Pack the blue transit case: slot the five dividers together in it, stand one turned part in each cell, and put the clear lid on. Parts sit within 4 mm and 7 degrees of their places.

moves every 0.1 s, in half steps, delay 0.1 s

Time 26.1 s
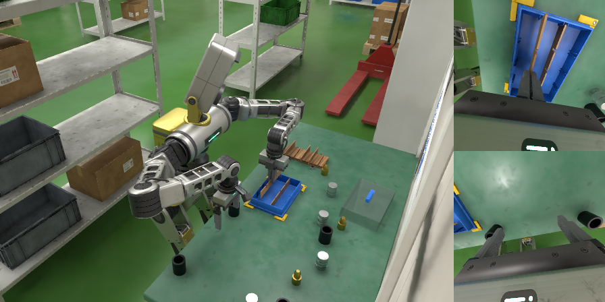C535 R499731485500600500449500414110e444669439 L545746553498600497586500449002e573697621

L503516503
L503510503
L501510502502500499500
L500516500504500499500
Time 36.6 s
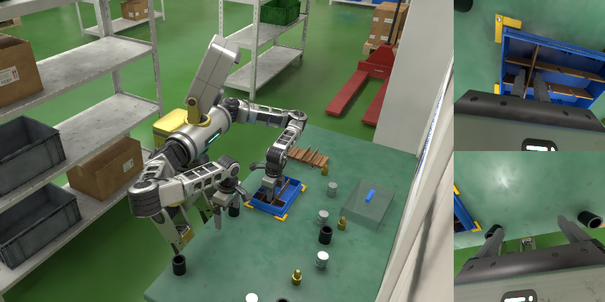C535 R499731485500600500449500414110e444669439 L544757539499600500551500586019e574703605

L500482500
L500452500e503470497
L509438510500504500500e505460511
L523444529500512500500
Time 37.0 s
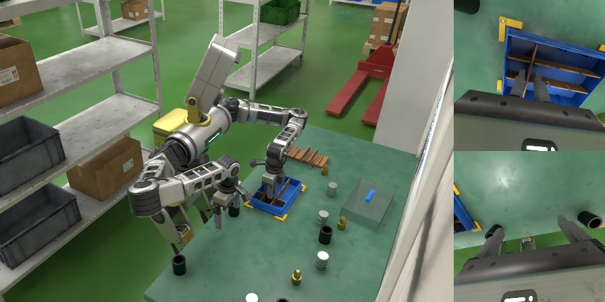C535 R499731485500600500449500414110e444669439 L544751539500600500551500586019e574701604

L534462546500522500500
L544482558500530500500
L549496563500536500500
L550500565502538499500
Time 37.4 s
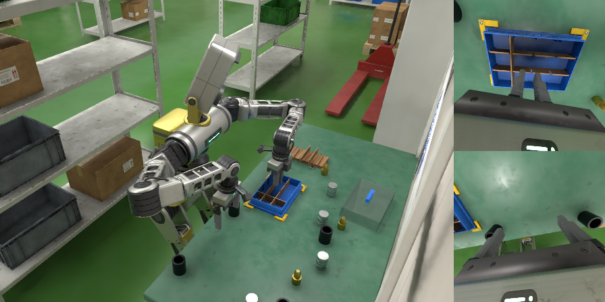C535 R499731485500600500449500414110e444669439 L552744549500600500566500575019e574696616

L548500565502538499500
L547500563500538500500
L549502563500538500500
L550502565500540500500
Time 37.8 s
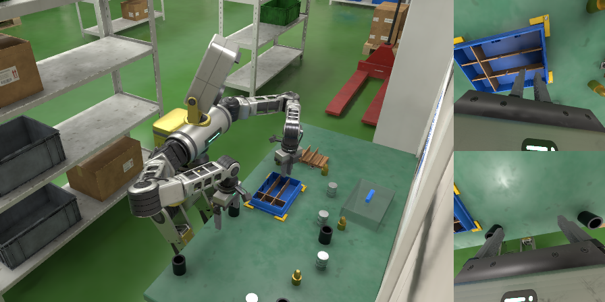C535 R499731485500600500449501414110e444669439 L561744562500600500582500557019e570695633

L550500565502540499500
L549500563502538499500
L549500563500538500500
L550500565500538500500
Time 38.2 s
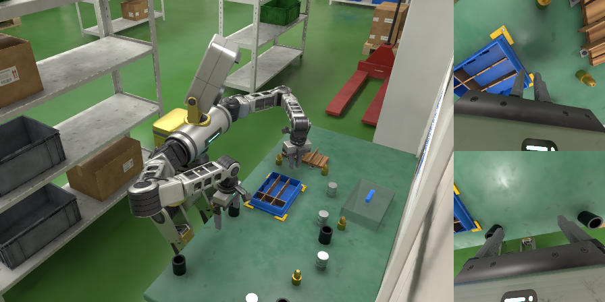C535 R499731485500600500449501414110e444669439 L573744577500600500596500528019e563694647

L550500565499538498500
L549500563499538498500
L549500563502538499500
L549500563502540499500
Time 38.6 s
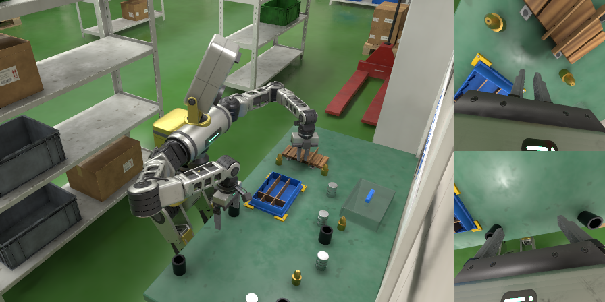C535 R499731485500600500449500414110e444669439 L584744591500600500600500500019e555693657

L549500563500540500500
L550500565500538500500
L550500565500538500500
L549502563499538498500
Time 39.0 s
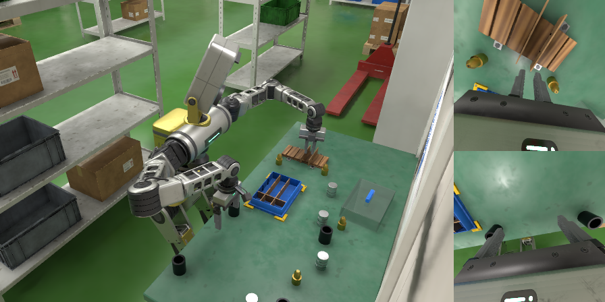C535 R499731485500600500449500414110e444669439 L593744604500600500597500475019e551692662

L540508553501534498500
L529516537502528499500
L519524522500518500500
L507526509
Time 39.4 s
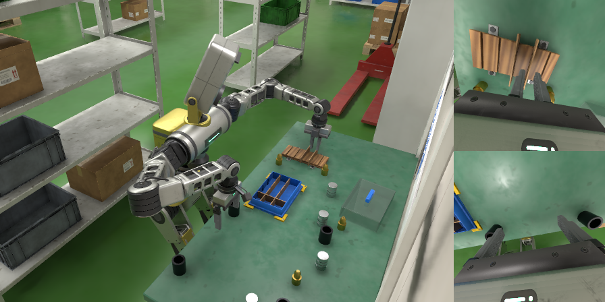C535 R499731485500600500449500414110e444669439 L602747616500600500587500450019e549692663

L501520502
hold
hold
hold
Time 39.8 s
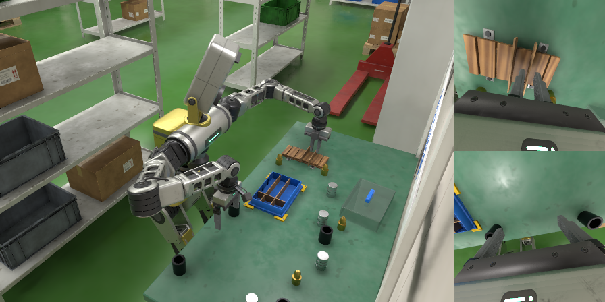C535 R499731485500600500449500414110e444669439 L603750616500600500586500449019e548693664

L500510500
L498522501
L498530501
L500530500
L500520500
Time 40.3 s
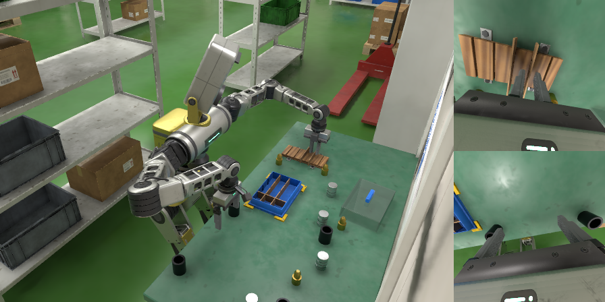C535 R499731485500600500449500414110e444669439 L603754616500600500586500449019e548693664

hold
hold
hold
L500500500500502500481
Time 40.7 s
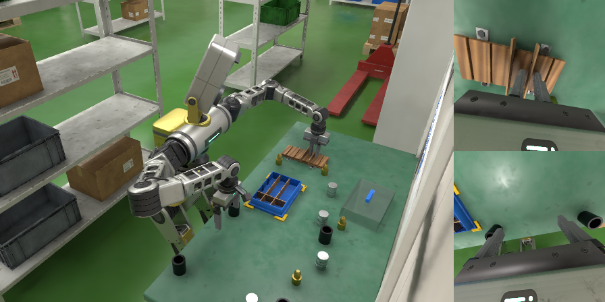C535 R499731485500600500449500414110e444669439 L603757616500600500586500449019e548693663

hold
hold
hold
L500484500
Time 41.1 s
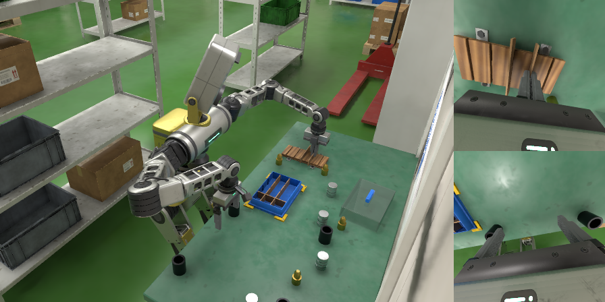C535 R499731485500600500449500414110e444669439 L603756616500600500586500448002e548693663

L498456499
L491440490500490500500
L480444474500476500500
L470456461500468500500e507492496
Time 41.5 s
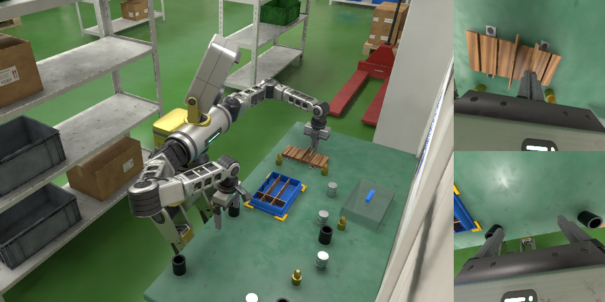C535 R499731485500600500449500414110e444669439 L601747615500600500588500453002e548692664

L463470452500464500500e509492495
L460480449500464500500e512496492
L458488448501464502500e516500489
L457492446501464502500e516502485
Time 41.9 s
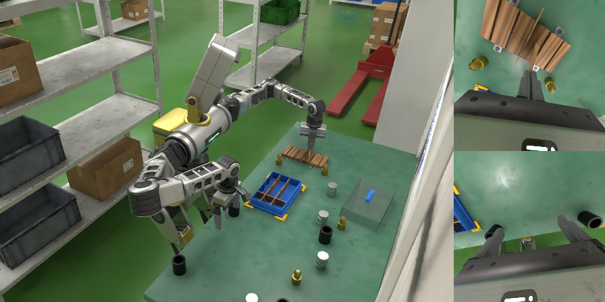C535 R499731485500600500449500414110e444669439 L593741604501600500597499478002e550691662

L457496446500464500500e518500484
L457500446500464500500
L457500446498464501500
L457500446498462501500
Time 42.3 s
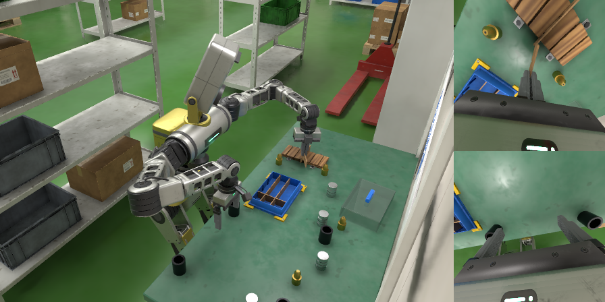C535 R499731485500600500449500414110e444669439 L584741593500600501600499504002e554691658

L457500446500462500500
L457500446501464502500
L457500446498464501500
L458500448498464501500
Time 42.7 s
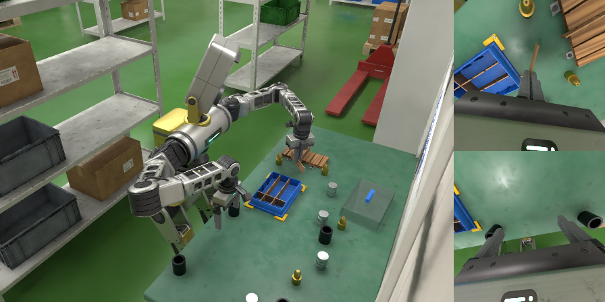C535 R499731485500600500449500414110e444669439 L575740581500600500595500531002e560692652

L456500448500464500500
L455500446500464500500e529496450
L457500446500462500500
L457500446498462501500
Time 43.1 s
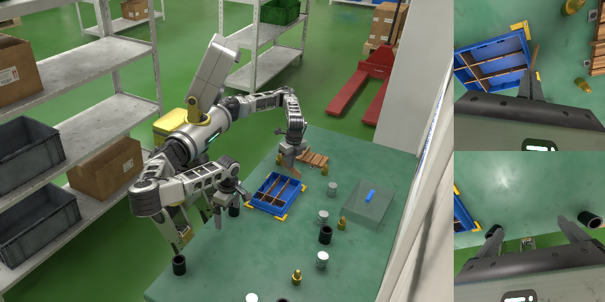C535 R499731485500600500449500414110e444669439 L566740569501600500583499555002e566693642

L457502446498464501500
L457504446500464500500
L458506448501464502500
R500500500 L462508453500466500500
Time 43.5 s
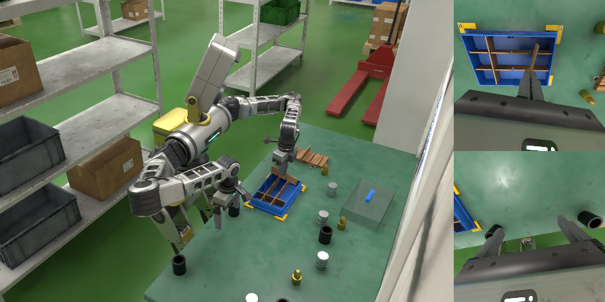C535 R499731485500600500449500414110e444668439 L556741557500600500565499576002e571694629

L468514459500472500500
L478520473498482501500e505504467
L490522488
L499516498
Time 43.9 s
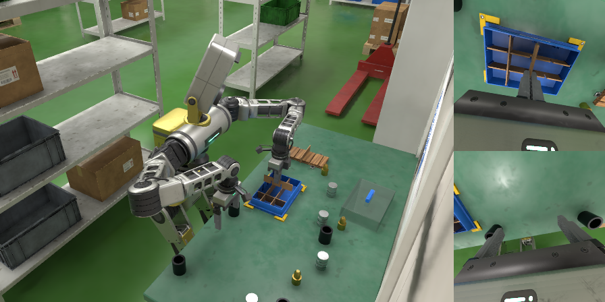C535 R499731485500600500449500414110e444669439 L550745550500600500551500586002e574695618

L500508500
hold
hold
hold
L500514500
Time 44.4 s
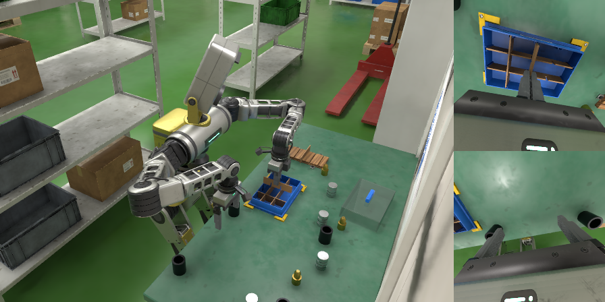C535 R499731485500600500449500414110e444669439 L550746550500600500551500586002e574696618

L500526500
L501536502
L501540502
L500538500
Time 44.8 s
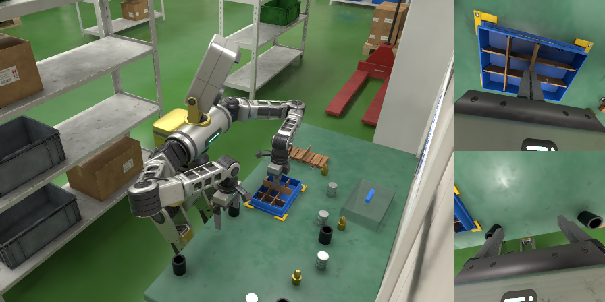C535 R499731485500600500449500414110e444669439 L550751550500600500551500586002e574698618

L500534500
L500520500
hold
hold
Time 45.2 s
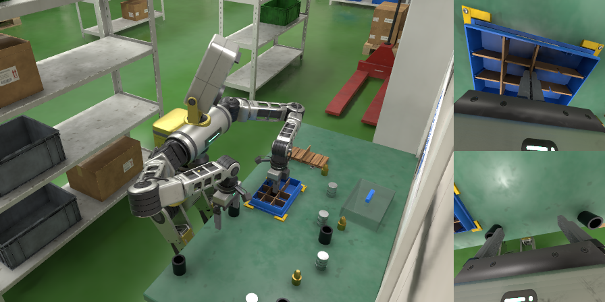C535 R499731485500600500449500414110e444669439 L550757550500600500551500586002e573701618

L500502500500500500517
hold
hold
hold
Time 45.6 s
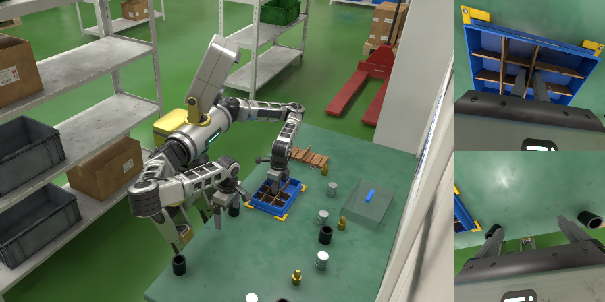C535 R499731485500600500449500414110e444669439 L550757550500600500551500586019e573702618

L500494500
L500470500
L503444503
L511440518500508500500
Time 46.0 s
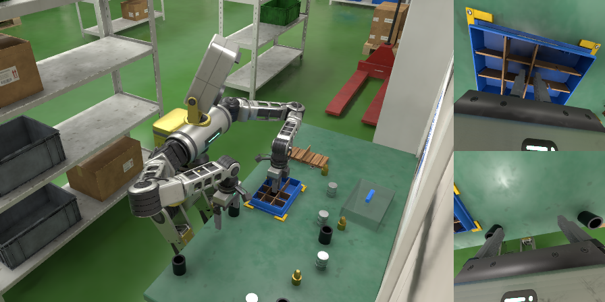C535 R499731485500600500449500414110e444669439 L550753550500600500551500586019e573700618

L523452535500516500500
L531472549502526499500
L534490555502534499500
L535498557500538500500
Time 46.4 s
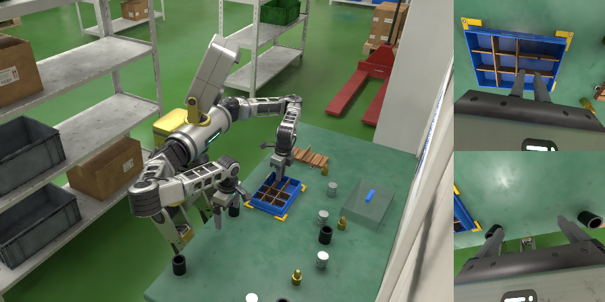C535 R499731485500600500449500414110e444669439 L555745556500600500561500580019e572695626

L535500557500538500500
L535500557500538500500
L535500557500538500500
L535500559502538499500
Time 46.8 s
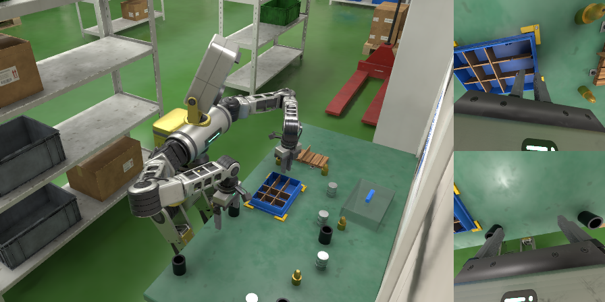C535 R499731485500600500449500414110e444669439 L562744569500600499580500560019e566695641

L535500559502538499500
L537500556500538500500
L537500556500538500500
L535500557502538499500
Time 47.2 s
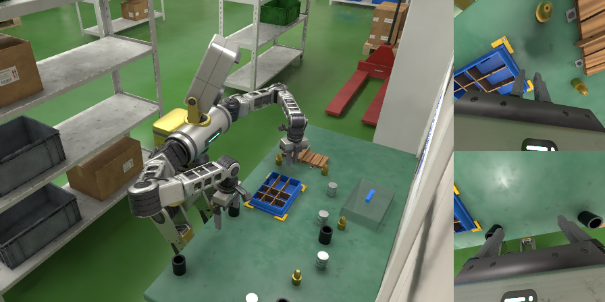C535 R499731485500600500449500414110e444669439 L571744583500600499595500531019e559693653

L535502557502538499500
L535502557500538500500
L535500559500538500500
L535498559500538500500
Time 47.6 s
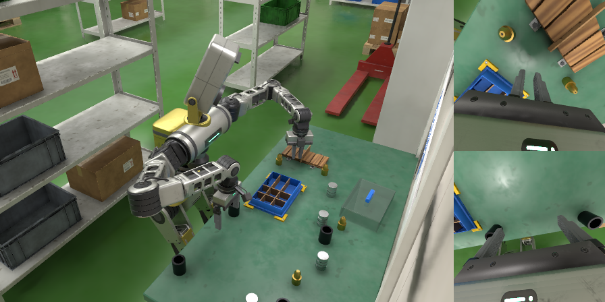C535 R499731485500600500449500414110e444669439 L578744595500600500600500504019e551692661

L535500557500538500500
L535500557500538500500
L535500557502538499500
L535500557501538498500
